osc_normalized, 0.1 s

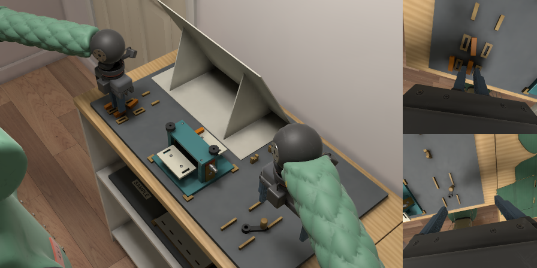R 573 -240 171, 0 0 -100, 4 -100 0, 109. L 500 367 54, 0 0 -100, 16 -99 0, 18. Camera 109 -620 1033, 39 56 -73, 82 -57 -1

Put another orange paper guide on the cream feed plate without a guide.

[0.000, 0.000, 0.000, 0.000, 0.000, 0.000, -0.99, 0.001, -0.001, -0.011, 0.000, 0.001, 0.008, 0.68]
